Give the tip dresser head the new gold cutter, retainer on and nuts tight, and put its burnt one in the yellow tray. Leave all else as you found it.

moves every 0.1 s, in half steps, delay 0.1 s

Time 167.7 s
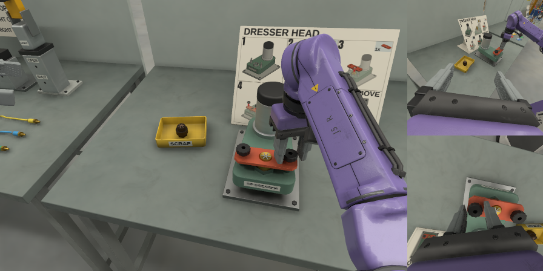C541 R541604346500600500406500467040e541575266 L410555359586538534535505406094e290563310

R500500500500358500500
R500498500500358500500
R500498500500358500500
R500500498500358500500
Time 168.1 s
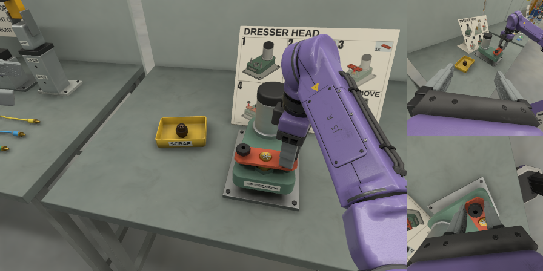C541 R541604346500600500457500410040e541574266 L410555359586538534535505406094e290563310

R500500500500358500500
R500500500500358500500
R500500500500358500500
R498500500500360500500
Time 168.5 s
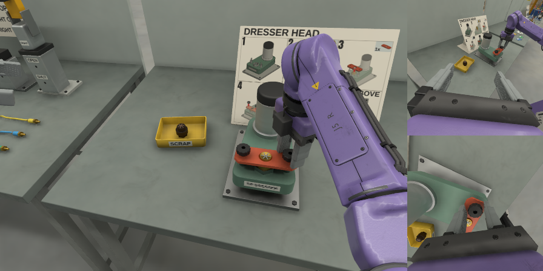C541 R541604346500600500544500410040e540572266 L410555359586538534535505406094e290563310

R500498500502360500500e500502498
R500500500500358500500
R500500500500358500500
R500500500500358500500e500500500
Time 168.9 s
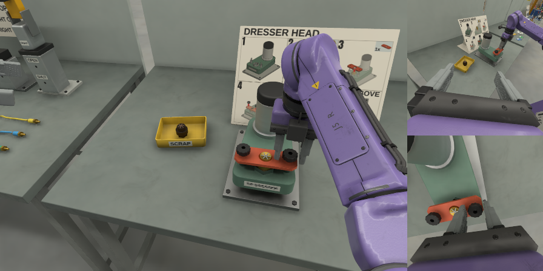C541 R541604346500600500599500489040e540571265 L410555359586538534535505406094e290563310

R500498500500358500500
R500500498500358500500
R500500500500358500500e502504500
R498500500500358500500
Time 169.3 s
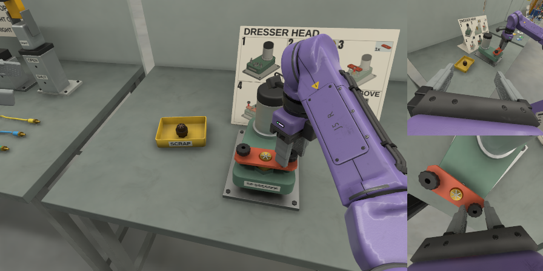C541 R541604346500600500570500571040e540571265 L410555359586538534535505406094e290563310

R500500500500358500500
R500500500500358500500
R500500500498368500500
R500500500498408500500
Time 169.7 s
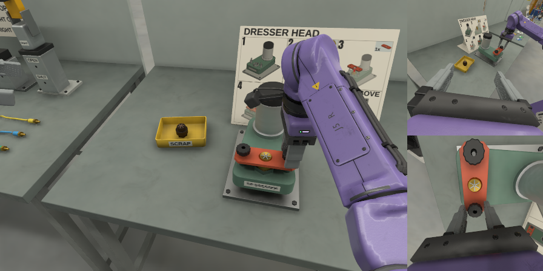C541 R541604346500600501488499599040e540571265 L410555359586538534535505406094e290563310

R500500500500464500486
R500500500500538500500
R500500500500596500500
R500500500500632500500
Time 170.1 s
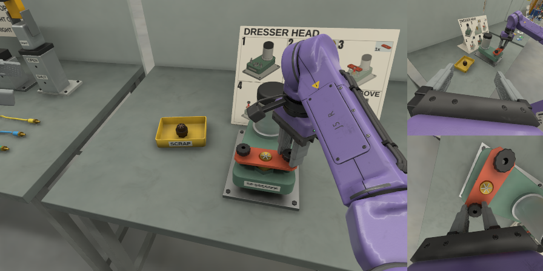C541 R541604346500600500468500595031e540571265 L410555359586538534535505406094e290563310

R500500500500642500500
R500500500500642500494
R500500500500642500500
R500500500500642500500
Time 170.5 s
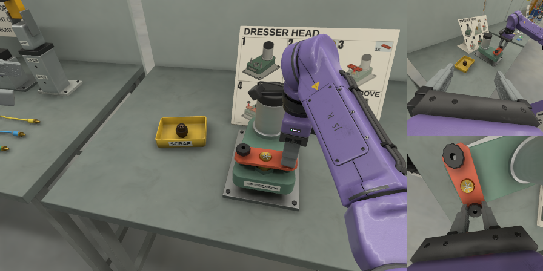C541 R541604346500600500559500581031e540572266 L410555359586538534535505406094e290563310

R500500500500642500500
R500500500500642500500
R500500500500642500500
R500500500500642500500
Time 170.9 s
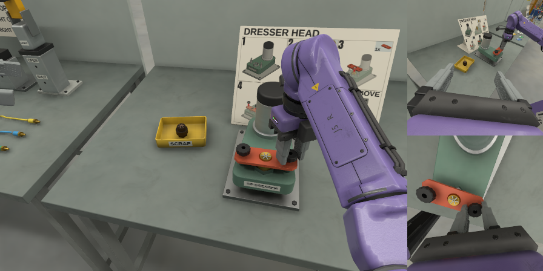C541 R541604346500600500600500504031e541574266 L410555359586538534535505406094e290563310

R500500502500642500500
R500500502500642500500
R500500500500642500500
R500500500500642500500
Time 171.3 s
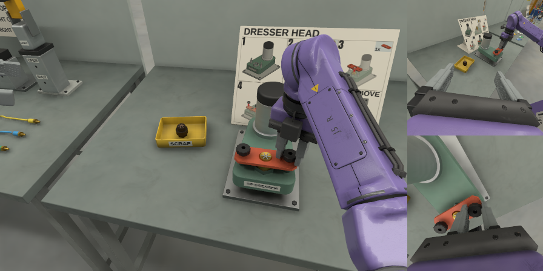C541 R541604346500600500565500424031e541575267 L410555359586538534535505406094e290563310

R500500500500642500500
R500500500500642500500e498494498
R500500500500642500500
R500500500500642500500
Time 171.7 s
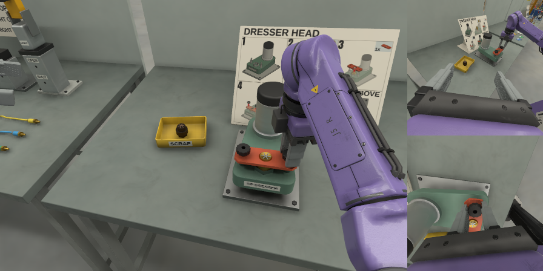C541 R541604346500600500492500400031e541576267 L410555359586538534535505406094e290563310

R500500500500642500500
R500500500500642500500
R500500500500642500500e500496502
R500500500500642500500
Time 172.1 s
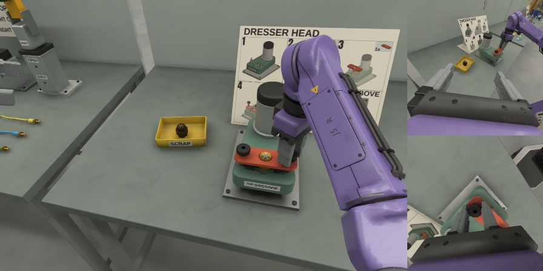C541 R541604346500600500417500444031e541576267 L410555359586538534535505406094e290563310

R500500500500634500500
R500500500500592500500
R500500500500544500500
hold
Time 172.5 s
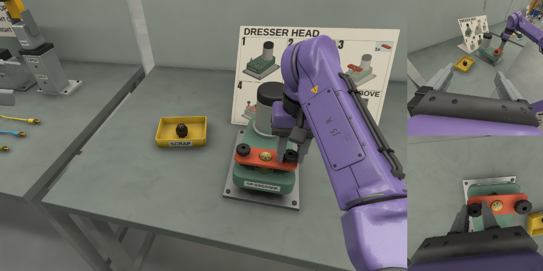C541 R541604346500600500402500521031e541576267 L410555359586538534535505406094e290563310

hold
hold
R500500500500450500515
R500500500500400500510
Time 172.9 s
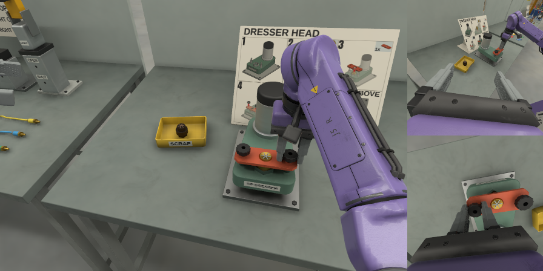C541 R541604346500600500403500525031e541576267 L410555359586538534535505406094e290563310

R500500500500366500500
R500498500500360500500
R500498500500358500500
R500500500500358500500
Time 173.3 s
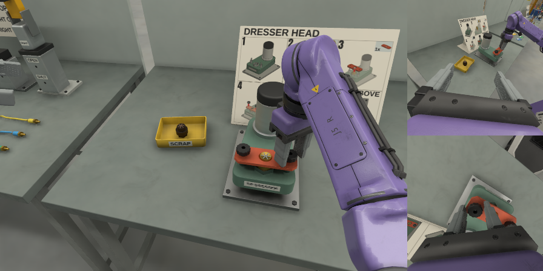C541 R541604346500600500422500438041e541575266 L410555359586538534535505406094e290563310

R500500500500358498500
R500500500500358498500
R498500500500358498500
R498500500498358500500
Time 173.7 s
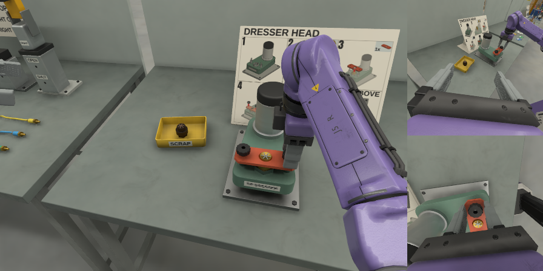C541 R541604346500600500500500400041e541574266 L410555359586538534535505406094e290563310

R500498500500358500500
R502498500500358500500
R500500498500358500500
R500500498500358500500
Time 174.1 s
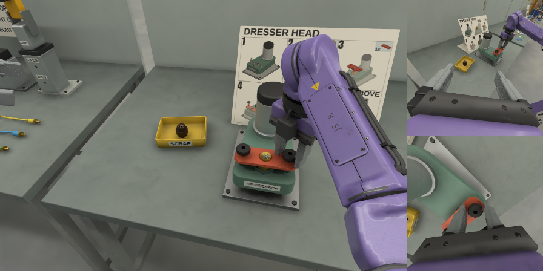C541 R541604346500600500571500430041e540572266 L410555359586538534535505406094e290563310

R500500500500358500500e500502500
R500500500500360500500
R500500500500360500500
R500500500500358500500e500500500
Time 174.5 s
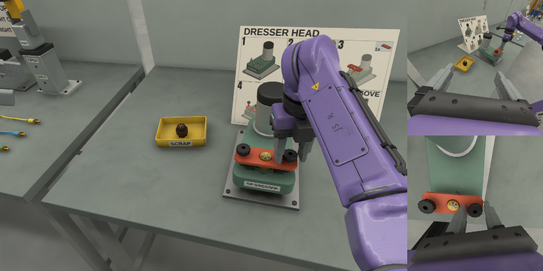C541 R541604346500600500599500511041e540572265 L410555359586538534535505406094e290563310

R500498500500358500500
R498500500500358500500
R500500500500358500500e501502504
R500500500500358500500
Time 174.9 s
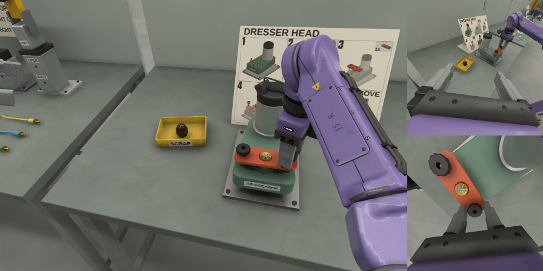C541 R541604346500600500553500585041e540572265 L410555359586538534535505406094e290563310

R500500500498358500500
R500500500500366500500
R500500500500408500500
R500498500500464500460
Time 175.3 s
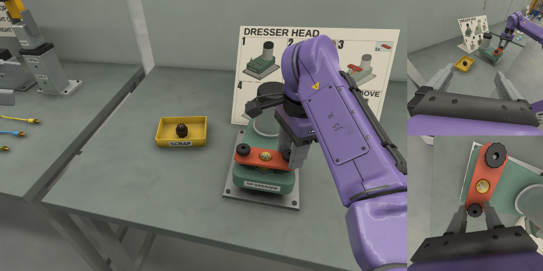C541 R541604346500600500464500593041e540571265 L410555359586538534535505406094e290563310

R500500500500540500500
R500500500500596500500
R500500500500632500500
R500500500500640500500
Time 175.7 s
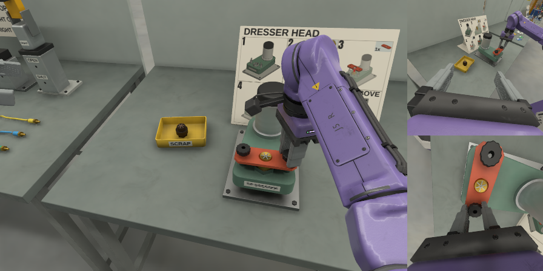C541 R541604346500600500496500600031e540572265 L410555359586538534535505406094e290563310

R500500500500642500500
R500500500500642500500
R500500500500642500500
R500500500500642500500
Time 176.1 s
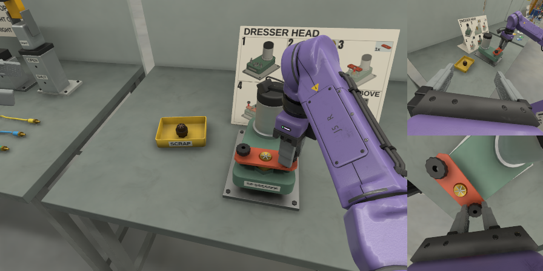C541 R541604346500600500576500565031e541573266 L410555359586538534535505406094e290563310

R500500500500642500500
R500500500500642500500
R500500500500642500500
R500500502500642500500
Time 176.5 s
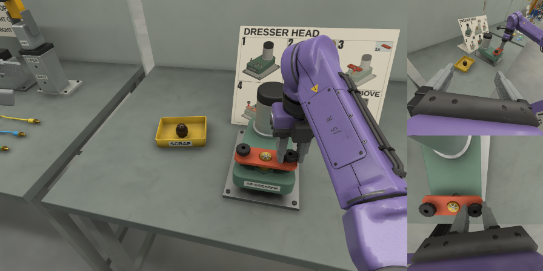C541 R541604346500600500598500481031e541574266 L410555359586538534535505406094e290563310

R500500502500642500500
R500500500500642500500
R500500500500642500500
R500500500500634500500e499496496
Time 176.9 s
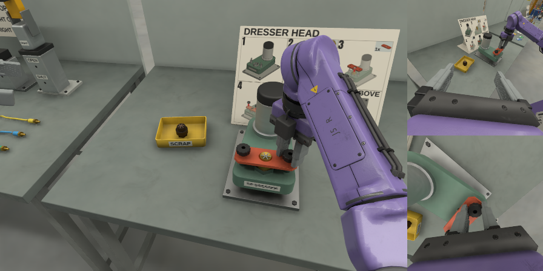C541 R541605346500600500546500411031e541576267 L410555359586538534535505406094e290563310

R500500500500592500500
R500500500500544500500
hold
hold
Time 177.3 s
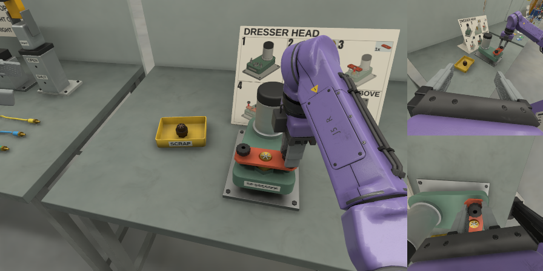C541 R541605346500600500496500400031e541575266 L410555359586538534535505406094e290563310

hold
R500500500500518500500
R500500500500534500500
R500500500500544500500
R500500500500546500500
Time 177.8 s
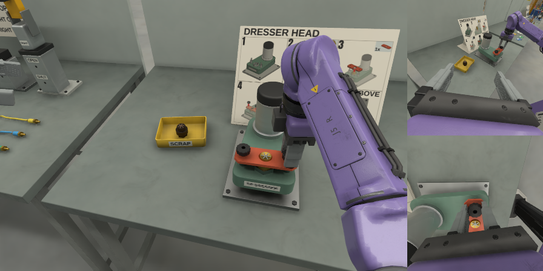C541 R541605346500600500483500401031e541576267 L410555359586538534535505406094e290563310

R500500500500546500500
R500500500500548500500
R500500500500546500500
R500500500500548500500
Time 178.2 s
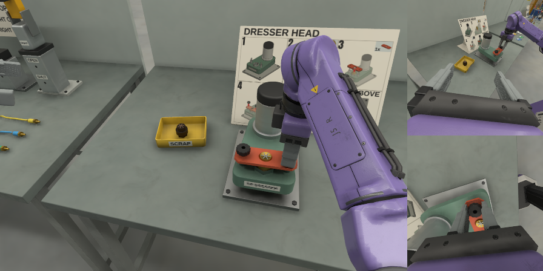C541 R541605346500600500456500410031e541576267 L410555359586538534535505406094e290563310

R500500500500548500500e500496500
R500500500500546498500
R500500500500536498500
R500500500500526500500
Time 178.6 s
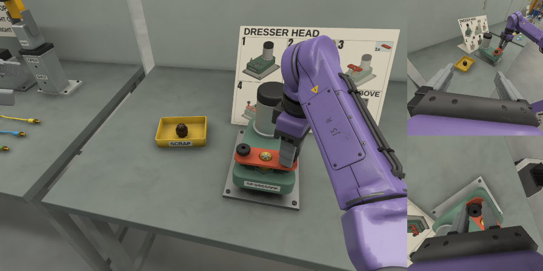C541 R541605346500600500435500424031e541576267 L410555359586538534535505406094e290563310

R500500500500520500500
R500500500500518500500
R500500500500498500500
hold
